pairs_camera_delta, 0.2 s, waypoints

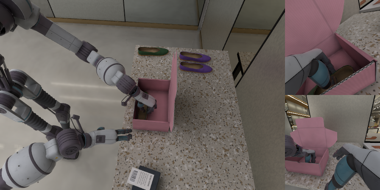R -134 179 1004, 22 0 97, 97 9 -22, 119, tips 21 -14 152, 30 130 154, 6 130 154. L 28 95 1231, 0 55 83, -99 -9 6, 9, tips 21 -39 153, 29 -68 154, 6 -69 154. Base. Camera 1107, 0 -56 -83

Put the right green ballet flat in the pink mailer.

R: position x=+1 y=+0 z=+0 thumb thumb_x=+0 thumb_y=+0 thumb_z=+0 index index_x=+0 index_y=+0 index_z=+0 middle middle_x=+0 middle_y=+0 middle_z=+0 | L: position x=+4 y=-12 z=-17 rotation rx=-0.1 ry=-0.2 rz=-0.1 grip=-1 thumb thumb_x=+0 thumb_y=-2 thumb_z=-1 index index_x=+0 index_y=+0 index_z=+0 middle middle_x=+0 middle_y=+0 middle_z=+0 | base forward=+0 left=+0 turn_left=+0.0
